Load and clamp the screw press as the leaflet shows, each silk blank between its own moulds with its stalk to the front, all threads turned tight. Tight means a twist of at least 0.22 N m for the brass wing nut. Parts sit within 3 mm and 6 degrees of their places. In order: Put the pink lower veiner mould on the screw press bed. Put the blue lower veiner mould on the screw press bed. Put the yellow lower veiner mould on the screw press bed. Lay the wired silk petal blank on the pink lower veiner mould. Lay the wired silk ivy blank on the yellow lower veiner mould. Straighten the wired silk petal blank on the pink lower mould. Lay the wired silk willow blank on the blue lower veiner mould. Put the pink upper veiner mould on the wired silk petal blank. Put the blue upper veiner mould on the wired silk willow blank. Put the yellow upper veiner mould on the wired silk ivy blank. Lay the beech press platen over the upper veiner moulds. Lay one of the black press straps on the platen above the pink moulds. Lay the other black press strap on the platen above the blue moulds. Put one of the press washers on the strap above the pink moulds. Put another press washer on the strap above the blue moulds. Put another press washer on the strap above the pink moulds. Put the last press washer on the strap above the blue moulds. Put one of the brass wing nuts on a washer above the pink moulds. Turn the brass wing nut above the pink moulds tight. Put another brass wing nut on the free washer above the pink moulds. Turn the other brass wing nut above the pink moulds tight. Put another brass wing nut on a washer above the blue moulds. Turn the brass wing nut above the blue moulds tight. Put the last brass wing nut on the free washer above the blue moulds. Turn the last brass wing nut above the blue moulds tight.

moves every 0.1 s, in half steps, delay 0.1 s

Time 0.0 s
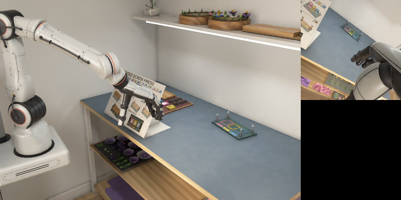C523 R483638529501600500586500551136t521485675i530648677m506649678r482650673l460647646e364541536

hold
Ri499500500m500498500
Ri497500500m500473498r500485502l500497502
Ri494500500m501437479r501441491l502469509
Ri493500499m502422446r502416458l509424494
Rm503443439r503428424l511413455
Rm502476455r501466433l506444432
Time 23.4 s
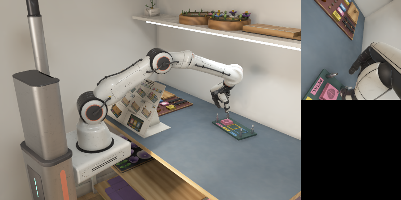C523 R596675643530594516457499590028t521532677i521601679m509561605r486557594l469555585e502582571

R420496576500496500500
R421498574501494499500
R421496574
R421498574501496499500
R423498573
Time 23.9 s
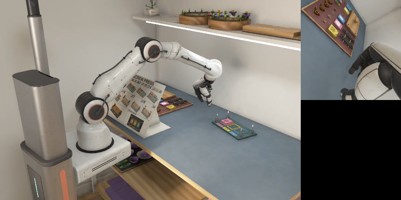C523 R575674664531594516454500589028t521532677i521601679m509561605r486557594l469555585e491574579

R423498573501496499500
R421498574
R421498574503496500500
R423498573503494500500
R424498571503494497500
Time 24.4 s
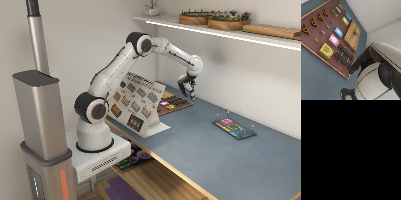C523 R556674683531593518452500588028t521532677i521601679m509561605r486557594l469555585e483571585

R421498574
R421498574501496499500
R424496574503496500500
R423498573504496499500
R424498571503496497500
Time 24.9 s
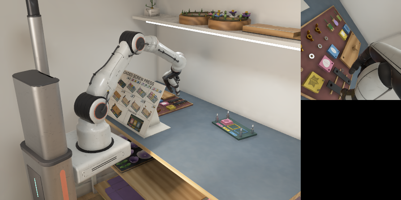C523 R535674704532593519448500586028t521532677i521601679m509561605r486557594l469555585e475571594

R423498573503496497500
R423498573503496500500
R423498573503496500500
R424498571504496499500
R423496576504496499500
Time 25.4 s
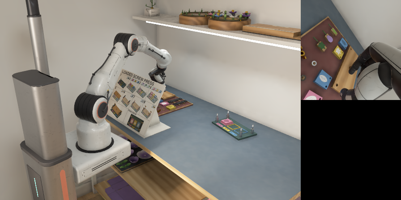C523 R512675727532592521445500584028t521532677i521601679m509561605r486557594l469555585e465577605

R423496573504496499500
R424498571503496497500
R423500573503496500500
R427512571503496500500
R437526561
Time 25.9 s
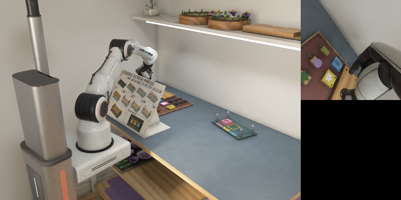C523 R490675749533592523443500582028t521532677i521601679m509561605r486557594l469555585e458589617

R454542544504498499500
R473552524
R490546510
R497532503503498500500
R501514499
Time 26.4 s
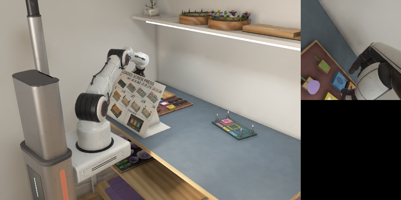C523 R481687758533591524442500581028t521532677i521601679m509561605r486557594l469555585e455599623

R501504496
hold
hold
R501498499
hold
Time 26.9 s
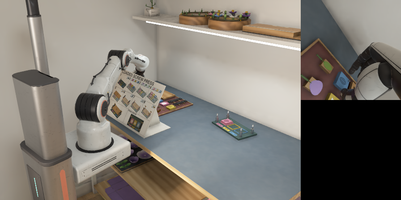C523 R481689758533591524441500581028t521532677i521601679m509561605r486557594l469555585e455600623

hold
R501494496
hold
R501498496501500501500
R501506496
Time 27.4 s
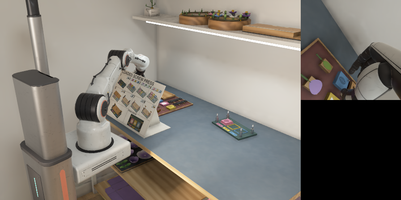C523 R481688758533591525441499581028t521532677i521601679m509561605r486557594l469555585e456599623

R503512497
R500518497
R500520497
R500518497
R500508497
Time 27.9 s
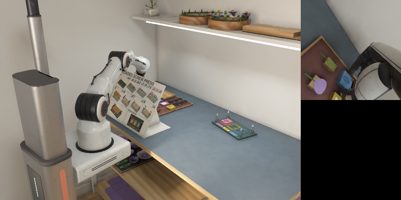C523 R482693758533591525441499581027t521533677i521600678m509561605r486557594l469555585e456602623

hold
hold
R500498497t500505500i500494500
R500494497
Ri500493500
Rt500501500i500497499
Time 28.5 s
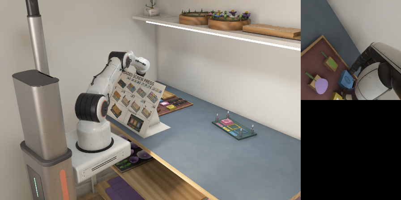C523 R482693758533591525441499581022t521536677i521596679m509561605r486557594l469555585e456602623

R500494497t501504499i501494498m500500499r500500499l501500499
Rt501508498i501491497m500499495r500500496l501501496
Ri501492498
Rm500500495r500500496l501501496
Rm500500495r500500496l501501496
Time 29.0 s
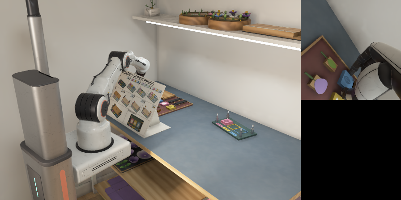C523 R482693758533591525441499581021t521536677i522594678m509561601r486557590l470556581e456601623

R500494497r500500496
R500478497m500500496r500501496l500501497
R504460493m500500496r500501496l500501497
R517442477
R536440457500502500500m500500496r499501496l500501497
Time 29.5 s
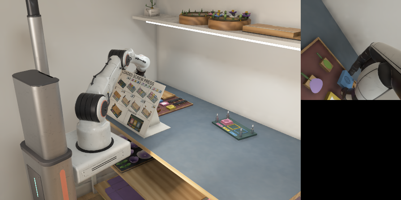C523 R483686756533591525441499581021t521536676i522594678m509561594r486558583l470558575e456596621

R556452437
R567476423m500501497r499502498l500501497
R576492417499502501500
R577496416m500502498r500502499
R574498416499504501500
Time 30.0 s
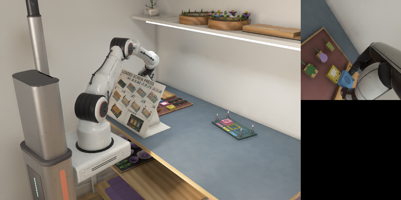C523 R501679737533591526443498582021t521536676i522594678m509562590r486559580l469559572e463579609

R576498414m500502499r500502499
R576496414497502500500
R577496416497504500500
R577498416
R576498414497504500500
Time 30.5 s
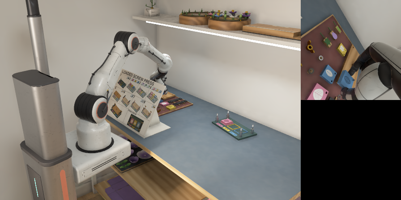C523 R522678714534591525445498583022t521536676i522594678m509564589r486561580l469559572e470571597

R576498414
R576498414499504501500
R577498416
R577498416497504500500
R576498414
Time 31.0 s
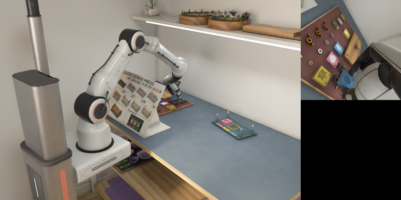C523 R540678694534591524447497585022t521536676i522594678m509564589r486561580l469559572e476568589

R576498414497504500500
R576496417
R576496417497504500500
R576498417
R574498416499504501500
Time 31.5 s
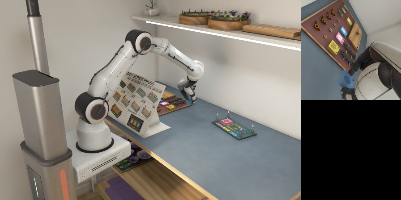C523 R563677669535591522450498586022t521536676i522594678m509564589r486561580l469559572e486568578

R573498417500504500500
R576496417499504499500
R576498417497504500500
R574498419497504500500
R574498416499504499500
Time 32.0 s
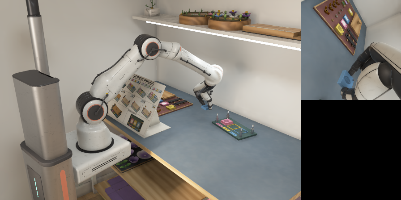C523 R582676648535591521452498588022t521536676i522594678m509564589r486561580l469559572e493571571

R573496417500504500500
R573496417
R573496420499504499500
R573496420
R573498420
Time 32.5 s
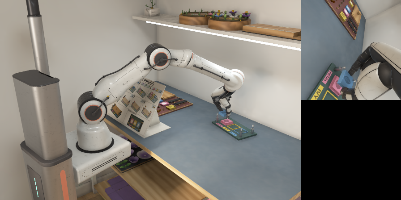C523 R605676623536591520455498589022t521536676i522594678m509564589r486561580l469559572e506583560

R570510423499502499500
R564524429499504499500
R545542449
R524552473
R507534490
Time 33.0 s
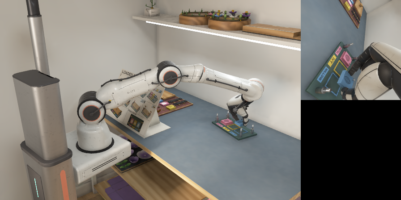C523 R619683607536591520456498590022t521536676i522594678m509564589r486561580l469559572e515597554

R500508497
hold
hold
R499512501
R499522501
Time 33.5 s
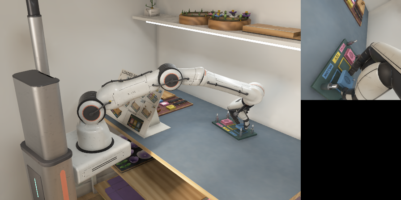C523 R620687607537591519456499590022t521536676i522594678m509564589r486561580l469559572e516601554

R497518500
R497504500
hold
hold
R493498499500502497500
R490500499500504494500
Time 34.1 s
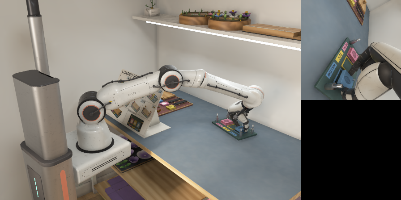C523 R620690607537591519456499590022t521536676i522594678m509564589r486561580l469559572e516602554

R491500497
R494502497
R499506501
R500508506
R500506503
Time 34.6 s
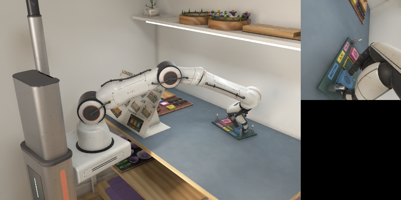C523 R619691606539590518458500591022t521536676i522594678m509564589r486561580l469559572e515598554

R497502497
hold
hold
hold
R496498499
R497494500
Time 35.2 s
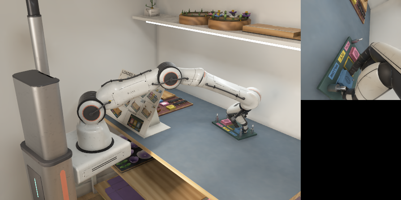C523 R619692607539590518458500591022t521536676i522595678m509564589r486561580l469559572e515598554

R500492500
R500494500
R499500499
R499502499
R499502499
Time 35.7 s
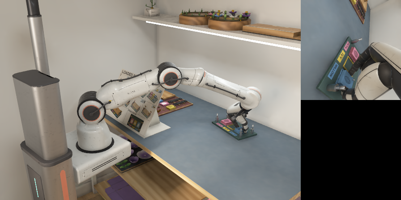C523 R619692607539590518458500591022t521536676i522595678m509564589r486561580l469559572e515599554

R497502500t500508498i501494499
hold
hold
Rt500504500i500497500
Rt500500501i500499500
Rt500499500i500501500
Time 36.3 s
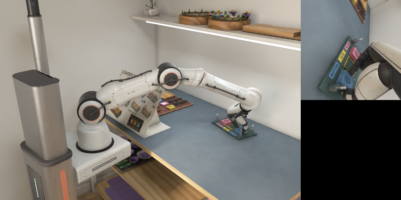C523 R619692607539590518458500591023t521536676i521595678m509564589r486561580l469559572e515599554

Rt500498500i500502500
Rt500498499i500503500
hold
Ri500504500
hold
R497496500
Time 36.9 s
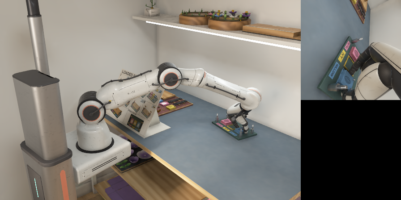C523 R619692606539590518458500591026t521533676i521596677m509564589r486561580l469559572e515599554

R497490500i500504501
R497480500i500504501r501500500l499500500
R499470501
R497472500m500499505r500499502l500499502
R497484500m500499508r499499505l502497508
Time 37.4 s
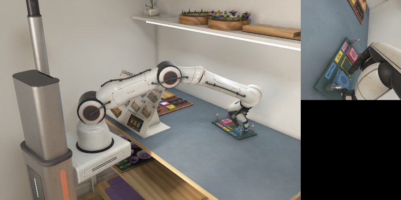C523 R619687607539590518458500591028t521533676i521600678m509564590r487561580l468559572e514597554

Rm500499508r499498505l501498505
Rm500500509r500497509l502497505
Rm500500503r500498507l501498504
Rt501500501m500500503r500501505l501498504
Rm499500503r500500503
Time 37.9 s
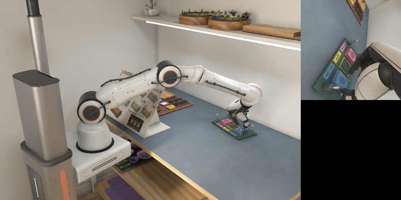C523 R619687607539590518458500591028t521533676i522600678m509563600r486558591l470555581e514597554

R497488500500502500500t501496501i500504500r500500503l500500502
R496472501t500496500m500500503r500499502
R487454510499506501500m500500502r500499502l500501502
R473442524499514504500m500499502
R455446543499520504500
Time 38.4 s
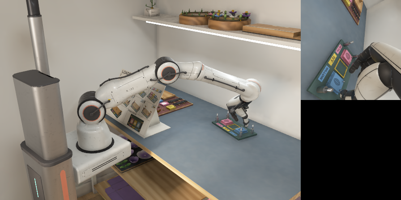C523 R618680608539591516462500592033t521529677i522604678m509562604r486557594l469555584e513593554

R437462561499524504500
R426482570497526506500
R421490574499528507500
R423494573500530508500
R426496573500532508500
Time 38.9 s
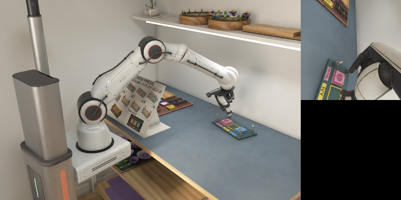C523 R600674625536593506486499599033t521529677i522604678m509562605r486557594l469555584e497572561

R424496574500532508500
R426496573501532507500
R427496569501534507500
R429496567501534507500
R434494564503530506500
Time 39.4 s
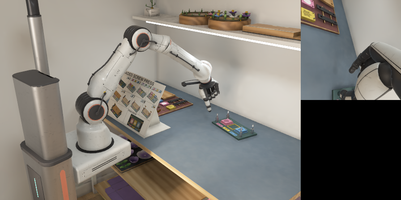C523 R580674645528596495519499598033t521529677i522604678m509562605r486557594l469555584e483562569

R444496554503526506500
R452498546501522504500
R455498543501522504500
R458496540503520506500
R457496539503520506500
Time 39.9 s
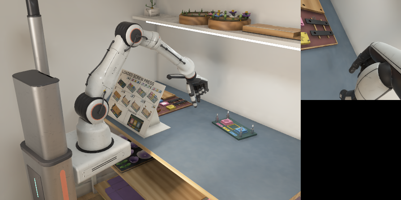C523 R564674660521597491544499590033t521529677i522604678m509562605r486557594l469555584e473558576

R458498537503520503500
R458498540503520503500
R457498541503520503500
R458496540503520503500
R451496544503522503500
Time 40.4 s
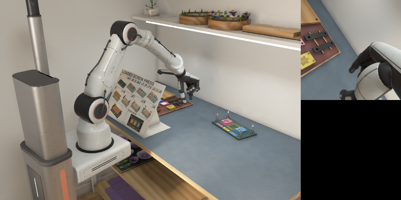C523 R552674671515598491560498580033t521529677i522604678m509562605r486557594l469555584e467558581

R447496551504522504500
R441502557504524504500
R438516557504524504500
R440528556504522501500
R458542537504518501500
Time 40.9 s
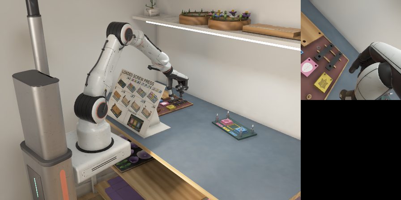C523 R537676686510599492575498566033t521529677i522604678m509562605r486557594l469555584e462560588

R476548519503514503500
R489542506501510501500
R497528500
R500510497503500500500
R500502497
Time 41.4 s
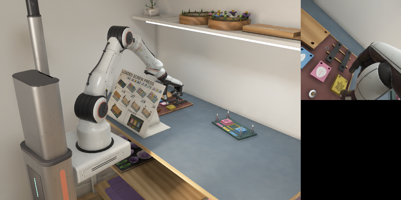C523 R532687690508599492581498559033t521529677i522604678m509562605r486557594l469555584e462565596

hold
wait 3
R501498496
R503498494
hold
R500498497
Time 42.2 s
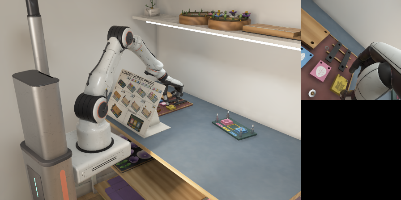C523 R533687690508599493581498559033t521529677i522604678m509562605r486557594l469555584e462565596

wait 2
R493506496
R484516496499500501500
R486522497
R493524499
R499522496
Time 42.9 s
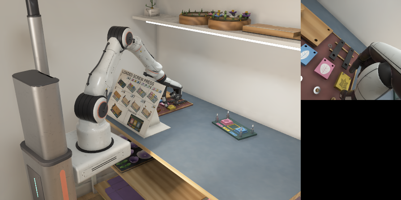C523 R530691689507599492581499559033t521529677i522604678m509562605r486557594l469555584e462567597

R500518497
R500510497
hold
hold
R501498496t501501500i500499500
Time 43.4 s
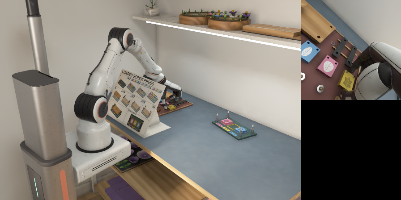C523 R530694689507599492581499559033t521529676i522604678m509562605r486557594l469555584e462568598

R501494496t501505500i500495500
hold
Rt500505500i500495500
Rt499500500i500499500
Rt500503499i500495499m500500499r500501498l501501499
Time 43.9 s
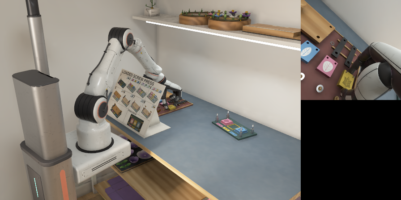C523 R530693689507599492581499559028t522532677i522601678m509562605r486557594l469555584e462567598

Rt500507498i500492498m500500495r500500496l501501496
Rt501507499r500500496
Rt501507499m500500495r500500496l501501496
R500494497m500500496r500500496l501501497
R500480497m500500496r499500496l501501497
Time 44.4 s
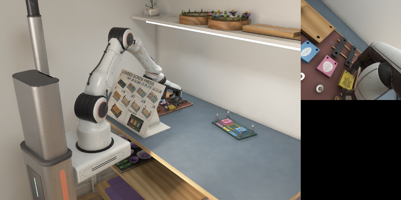C523 R530693689507599492581499559027t522533676i521600678m509562599r486557589l470557580e462567598

R501460496m500500496r499500496l500501497
R508436491m500500496r500501496l500501497
R521422481501502501500t500508499m500500496r500501496l500501497
R543430461501504501500m500500496r500501496l500501497
R563450444500504500500
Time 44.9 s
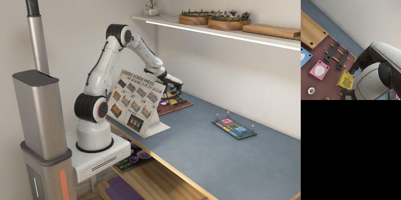C523 R534679687507599493581498558027t522533676i521600678m509562593r486558583l470558575e461561590

R577472433500504500500t500507499m500501497r499502498l500501498
R579490431500504500500
R581498429500506500500
R583498430500506500500i501493499m500502499r500502499
R583496430499506499500
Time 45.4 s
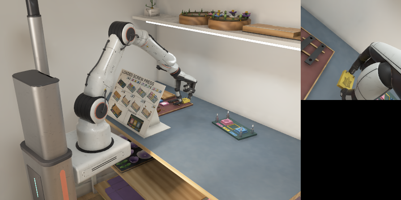C523 R553674670507599493584498555027t521533676i521600678m509563589r486559581l469560572e466559584

R581498429499506499500
R580498430500506500500
R580498430501506499500
R583496430500506497500
R581498429500506497500
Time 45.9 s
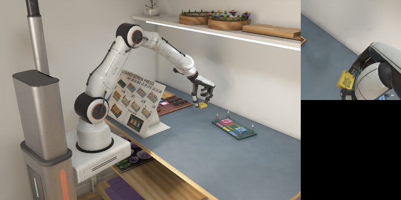C523 R575674651506600492586499550028t521533676i521600678m509564589r486561580l469560572e475560578

R581498429500506497500
R581498429
R583496430499504499500
R580502430499506499500
R573514434500506497500
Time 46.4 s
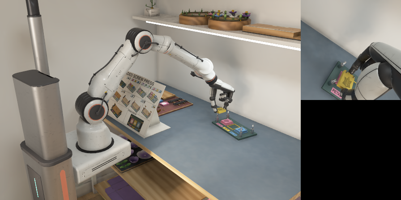C523 R598674632506599491589499546028t521533676i521600678m509564589r486561580l469560572e486566572

R566530441
R545546460500502497500
R524554479
R508546491500502497500
R500532497
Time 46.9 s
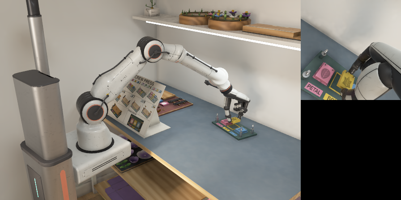C523 R614684619506599491590499544028t521533676i521600678m509564589r486561580l469560572e497575570

R497514500
R497504500
hold
R497498500
hold
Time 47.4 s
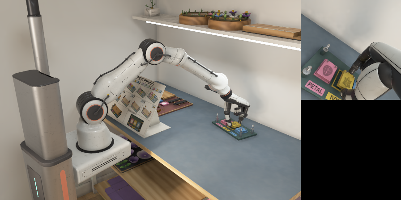C523 R614689618507599491590498543028t521533676i521600678m509564589r486561580l469560572e498576570

hold
hold
hold
R496498501
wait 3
R497498503501500501500
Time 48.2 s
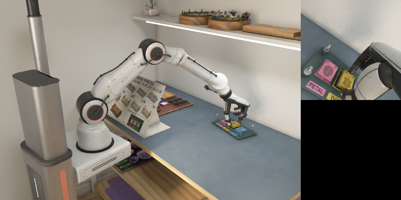C523 R614689619507599491590498543028t521533676i521600678m509564589r486561580l469560572e498576570

R496500507503498503500
R494502506
R496504501
R499506499
R501508499
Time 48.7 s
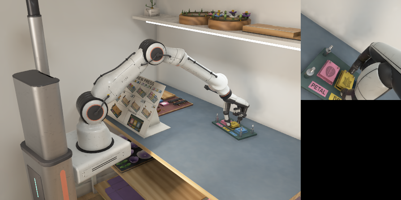C523 R613690620506600492590498544028t521533676i521600678m509564589r486561580l469560572e498577571

R501506499
R497504500
hold
hold
hold
